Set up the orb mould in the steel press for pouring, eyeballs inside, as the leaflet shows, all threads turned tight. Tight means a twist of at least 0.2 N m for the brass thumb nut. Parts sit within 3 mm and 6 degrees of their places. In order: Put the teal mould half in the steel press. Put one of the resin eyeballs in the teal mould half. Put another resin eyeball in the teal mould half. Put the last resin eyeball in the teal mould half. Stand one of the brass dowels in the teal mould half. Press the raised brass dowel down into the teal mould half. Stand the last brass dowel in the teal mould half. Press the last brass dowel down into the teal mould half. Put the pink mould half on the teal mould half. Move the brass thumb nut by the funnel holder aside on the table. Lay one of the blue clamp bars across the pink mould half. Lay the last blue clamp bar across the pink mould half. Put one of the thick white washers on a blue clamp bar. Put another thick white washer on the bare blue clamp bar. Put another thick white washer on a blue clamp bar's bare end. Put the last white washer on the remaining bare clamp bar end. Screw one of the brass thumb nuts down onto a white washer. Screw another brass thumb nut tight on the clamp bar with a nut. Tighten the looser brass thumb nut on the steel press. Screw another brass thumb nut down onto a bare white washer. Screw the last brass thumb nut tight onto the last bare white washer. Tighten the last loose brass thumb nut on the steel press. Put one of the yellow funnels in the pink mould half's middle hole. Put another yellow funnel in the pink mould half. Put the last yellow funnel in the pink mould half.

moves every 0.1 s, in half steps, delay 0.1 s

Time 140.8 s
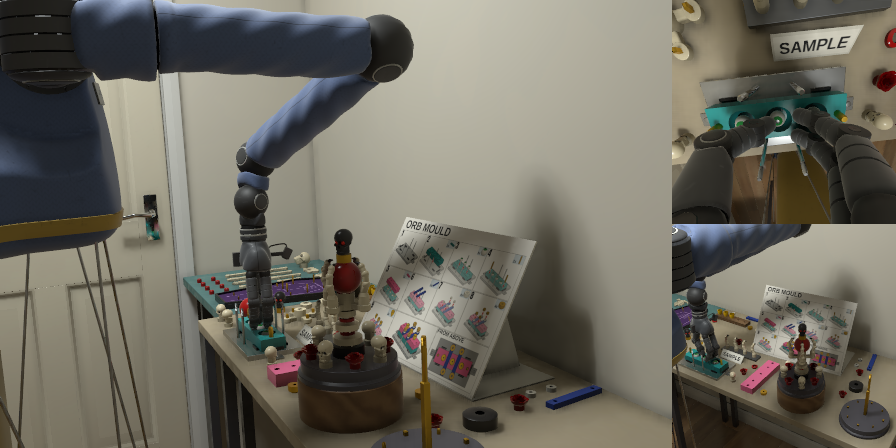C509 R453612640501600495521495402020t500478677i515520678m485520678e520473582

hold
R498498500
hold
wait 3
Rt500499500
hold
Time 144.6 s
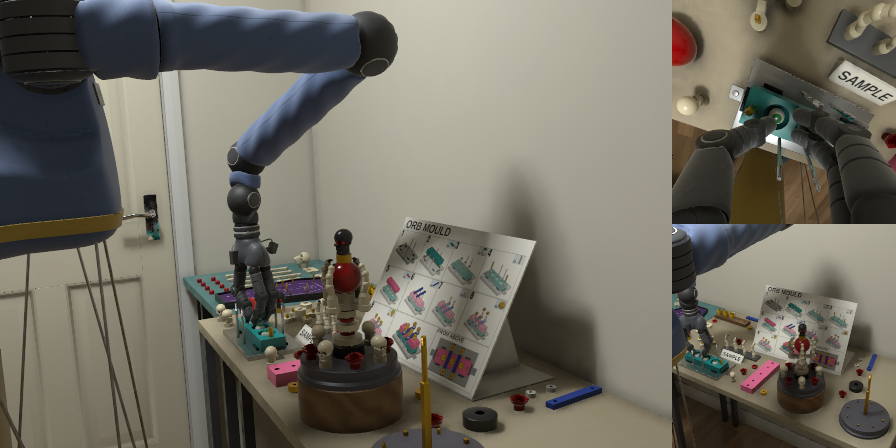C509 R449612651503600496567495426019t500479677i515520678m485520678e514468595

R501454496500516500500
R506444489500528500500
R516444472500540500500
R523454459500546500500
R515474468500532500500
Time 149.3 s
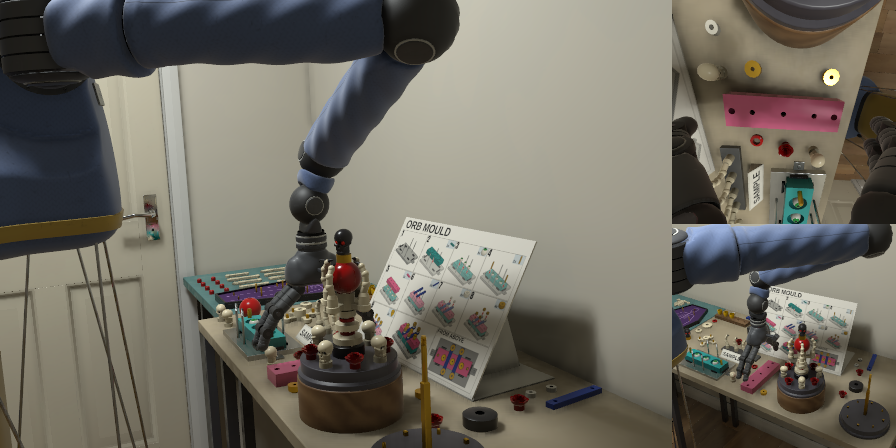C509 R486609588500600500407500462152t500384660i515614662m485615662e527470504

R500544500500498500500
R498538502
R498530500e498520498
R496522499
R498514502
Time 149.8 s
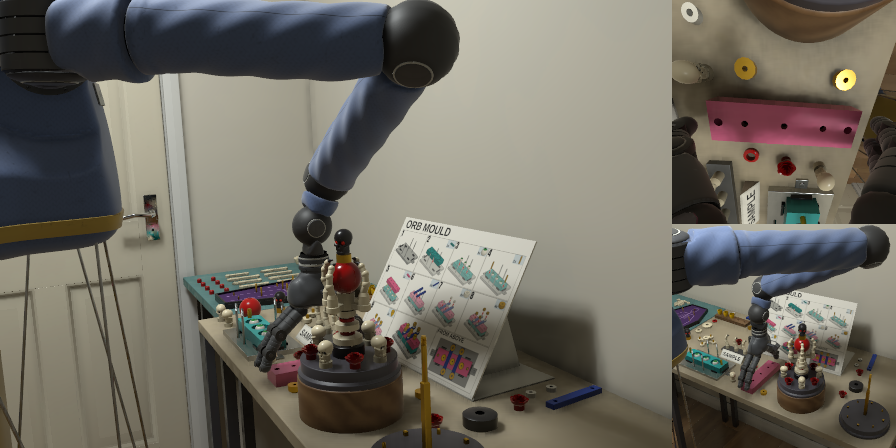C509 R486621587500600500408500462152t500384660i515614662m485615662e526479505

R498508502
R498502502
hold
Rt500504504i500495503m500496502
Rt500512510i500488509m500488508
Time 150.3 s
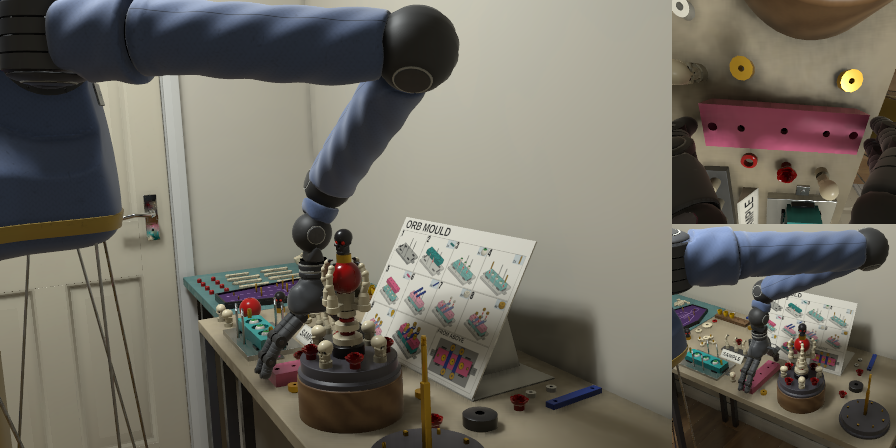C509 R486622588500600500408500462152t500384660i515614662m485615662e526480505

Rt500512510i500488509
Rt500507505i500494505m500493505
Rt500507503i500494503m500495502
Rt500520509i500483507m500485507
Rt500533514i500472511m500475511
Rt500538515i500469512m500471512
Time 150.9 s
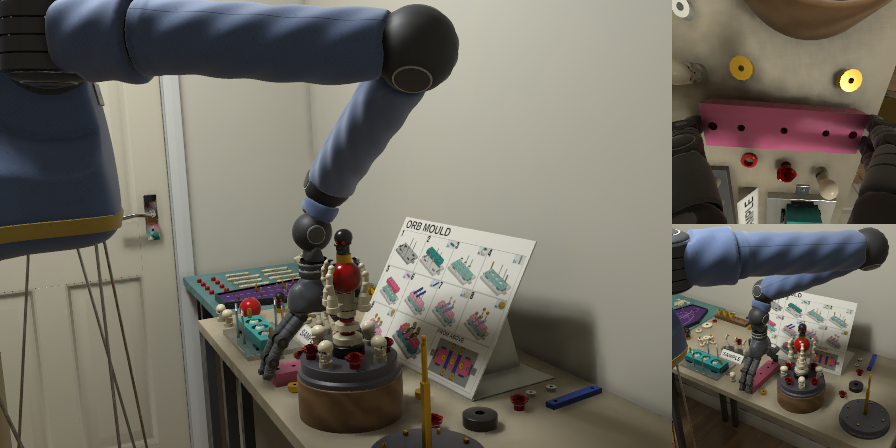C509 R486622588500600500408500462152t500392666i515607667m485607667e526480505

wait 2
R498492502
R498482502
R498460502
R495440505
R488426514e504450503
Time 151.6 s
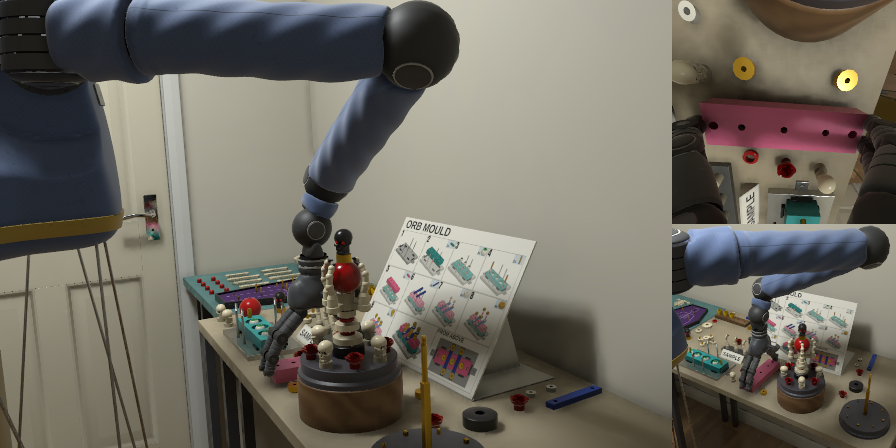C509 R486619588500600500408500462152t500393667i515607668m485606668e526477505

R478424525e507450519
R465428541e509456544
R455438554500492500500e510464564
R445448566500464500500e510470591
R437454577500434500500e507472608
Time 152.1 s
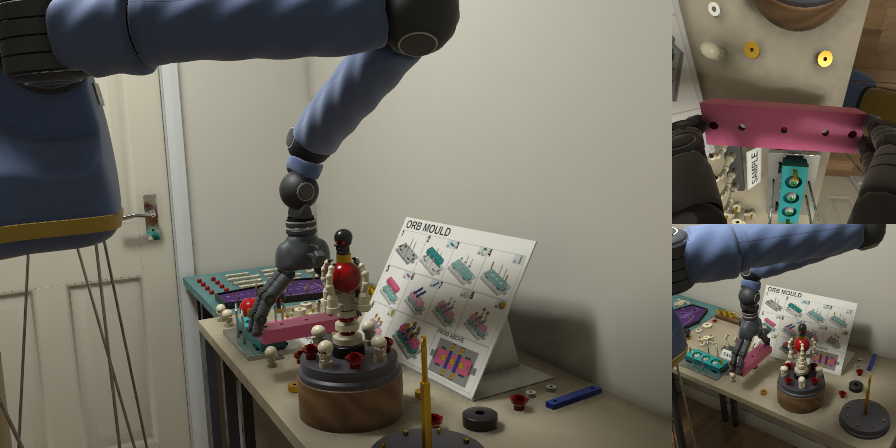C509 R479600597501600501410501457152t500393667i515607668m485606668e529464520

R431464582500416502500e501478622
R428472584500410502500e497482621
R428476586500408500500e491490626
R428482584500410500500e485494623
R429492580500412500500e480494618
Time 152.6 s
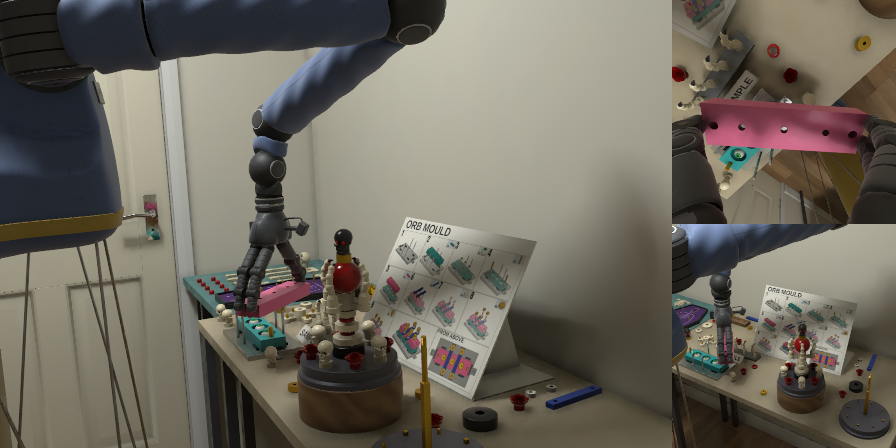C509 R463592617500600500460500408152t500393667i515607668m485606668e528459548

R431494582502416500500e477494610
R441500570502428500500e476504591
R454502552502444500500i500469512e480506566
R470504534502464500500e488504539
R483508520502480502500
